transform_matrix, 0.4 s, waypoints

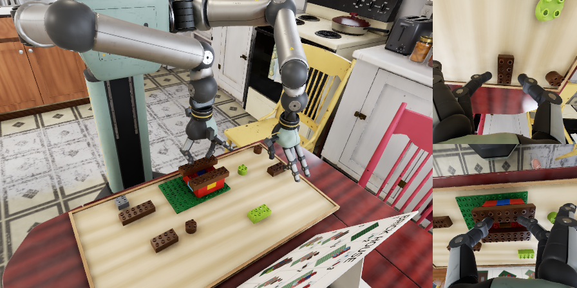R 482 74 861, 0 -1 -100, -1 100 -1, 44, tips 0 -31 145, 23 96 134, 0 30 147, -23 103 129. L 584 327 817, 0 2 -100, -100 -2 0, 47, tips 0 33 145, 23 -102 129, 0 -31 147, -23 -103 129. Base. Camera 1050 -279 1411, -65 47 -60, 55 83 7
right matrix: -1.000 -0.014 0.001 0.482 -0.014 1.000 -0.006 0.074 -0.001 -0.006 -1.000 0.861; gripper: 0.044; thumb: 0.000 -0.031 0.145; index: 0.023 0.096 0.134; middle: 0.000 0.030 0.147; ring: -0.023 0.103 0.129
left matrix: 0.015 -1.000 -0.003 0.584 -1.000 -0.015 0.016 0.327 -0.016 0.002 -1.000 0.817; gripper: 0.047; thumb: 0.000 0.033 0.145; index: 0.023 -0.102 0.129; middle: 0.000 -0.031 0.147; ring: -0.023 -0.103 0.129
base: 0.000 0.000 0.000

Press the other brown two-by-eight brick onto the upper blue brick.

right matrix: -1.000 -0.006 0.001 0.479 -0.006 1.000 -0.013 0.075 -0.001 -0.013 -1.000 0.838; gripper: 0.043; index: 0.023 0.101 0.130
left matrix: 0.015 -1.000 -0.003 0.583 -1.000 -0.015 0.016 0.327 -0.016 0.002 -1.000 0.817; thumb: 0.000 0.034 0.145; middle: 0.000 -0.031 0.146; ring: -0.023 -0.103 0.130
